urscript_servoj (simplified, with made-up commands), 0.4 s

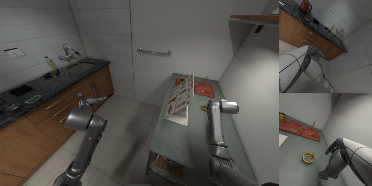R joints 17 22 23 90 -8 -66 36, 613 -645 109, 26 -13 -96, 59 -76 26, 43, tips 12 10 134, 16 91 136, 7 47 80, -11 43 70. L joints 11 14 -21 138 -22 -92 126, 577 242 298, 86 -40 -32, -31 -90 30, 73, tips 9 10 133, 17 -111 135, 7 -47 80, -11 -43 71. Torso joints 845. Base. Head -2 40. Camera 140 -5 694, 76 -3 -64, -4 -100 0
right: servoj([0.2884, 0.3881, 0.3960, 1.5792, -0.1465, -1.1576, 0.6330])
right: rq_move(149)
right: set_thumb([0.012, 0.010, 0.134])
right: set_index([0.016, 0.091, 0.136])
right: set_middle([0.007, 0.047, 0.080])
right: set_ring([-0.011, 0.043, 0.070])
left: servoj([0.2004, 0.2423, -0.3579, 2.4140, -0.3914, -1.6018, 2.1934])
left: rq_move(76)
left: set_thumb([0.009, 0.010, 0.133])
left: set_index([0.017, -0.111, 0.135])
left: set_middle([0.007, -0.047, 0.080])
left: set_ring([-0.011, -0.043, 0.071])
set_torso([0.845])
set_base([0.000, 0.000, 0.0000])
set_head([-0.0395, 0.6969])

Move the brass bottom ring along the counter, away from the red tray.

right: servoj([0.5021, 0.3675, 0.5154, 1.2320, -0.1499, -1.0853, 0.9201])
right: rq_move(128)
right: set_thumb([0.011, 0.004, 0.134])
right: set_index([0.016, 0.097, 0.135])
right: set_middle([0.007, 0.046, 0.080])
right: set_ring([-0.011, 0.043, 0.072])
left: servoj([0.1994, 0.2425, -0.3582, 2.4170, -0.3915, -1.6026, 2.1928])
left: set_index([0.017, -0.113, 0.135])
set_base([0.000, 0.000, 0.0004])
